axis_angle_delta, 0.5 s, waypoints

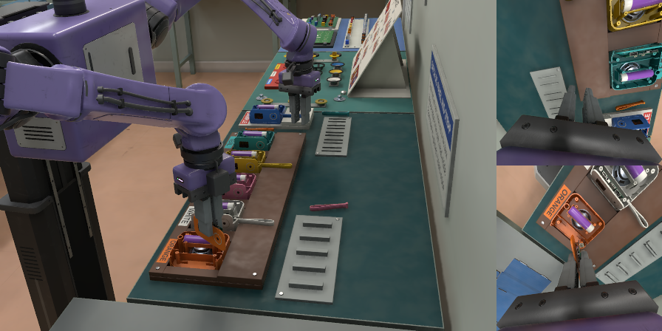R 389 -207 107, 0 0 -100, 52 85 0, 10. L 424 348 87, 0 -1 -100, -96 27 -1, 18. Base. Camera 723 -953 618, -29 85 -44, 95 30 -6

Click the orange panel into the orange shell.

right position: -3.8 -0.3 -2.1; rotation: 0.00 0.01 1.00 35.8; gripper: 0.0
left position: 3.3 13.3 -0.1; rotation: 0.01 0.00 1.00 55.8
